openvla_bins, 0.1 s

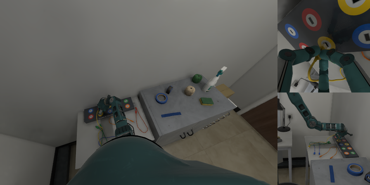R -329 166 855, -48 65 58, 69 69 -21, 4, tips 0 -16 151, 0 0 150, -13 8 151. Base. Camera 860, 0 -61 -79

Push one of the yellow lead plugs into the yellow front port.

129 129 129 128 128 128 0 128 128 128 128 128 128 128 128 128 128 128 128
